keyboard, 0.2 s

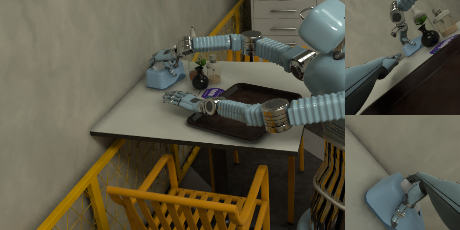R -142 804 1989, 10 94 33, -84 -9 54, 108, tips 18 24 125, 27 161 125, 7 158 134, -12 157 127, -37 171 86. L -42 883 1669, -17 94 30, 61 34 -71, 54, tips 57 -140 61, 29 -204 87, 5 -218 92, -20 -206 88, -44 -175 77. Camera 871, -6 47 88, 99 12 0

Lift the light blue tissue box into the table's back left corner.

R> r12 x4 L> x1
